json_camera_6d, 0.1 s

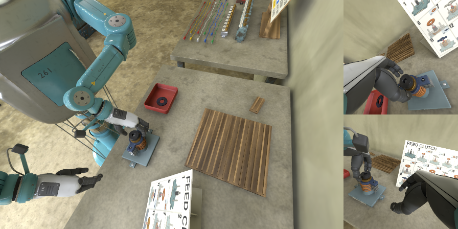R -253 187 488, 26 8 96, 93 24 -27, 25, tips 15 19 124, 15 75 125, 6 43 74. L -141 70 583, 8 55 83, -100 6 6, 55, tips 13 -11 124, 21 -81 126, 4 -81 126. Base. Camera 638, -9 -55 -83
{"right": {"position": [-0.253, 0.187, 0.488], "rotation": [0.247, -0.969, 0.011, 0.933, 0.235, -0.272], "gripper": 0.025, "thumb": [0.015, 0.019, 0.124], "index": [0.015, 0.075, 0.125], "middle": [0.006, 0.043, 0.074]}, "left": {"position": [-0.141, 0.070, 0.583], "rotation": [0.019, 0.834, -0.552, -0.997, 0.060, 0.056], "gripper": 0.055, "thumb": [0.013, -0.011, 0.124], "index": [0.021, -0.081, 0.126], "middle": [0.004, -0.081, 0.126]}, "base": [0.000, 0.000, 0.000]}

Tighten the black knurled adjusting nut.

{"right": {"position": [-0.253, 0.186, 0.488], "rotation": [0.247, -0.969, 0.011, 0.933, 0.235, -0.272], "gripper": 0.025, "thumb": [0.015, 0.019, 0.124], "index": [0.015, 0.075, 0.125], "middle": [0.006, 0.044, 0.075]}, "left": {"position": [-0.144, 0.074, 0.581], "rotation": [0.018, 0.834, -0.552, -0.997, 0.059, 0.057], "gripper": 0.054, "thumb": [0.015, -0.012, 0.124], "index": [0.021, -0.082, 0.126], "middle": [0.004, -0.081, 0.126]}, "base": [0.000, 0.000, 0.000]}
